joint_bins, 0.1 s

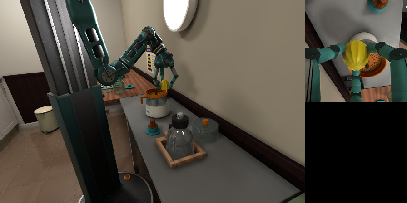R joints -66 3 128 -32 -102 -142, 259 266 200, 0 0 -100, -97 -23 0, 47, tips 0 -32 152, 27 15 152, -28 16 152. Torso joints 842. Base. Camera 657 -336 413, -58 72 -38, 80 60 -6

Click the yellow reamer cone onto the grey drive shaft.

113 128 126 121 123 138 54 128 128 128 128 128 128 128 128 128 128 128 128 128
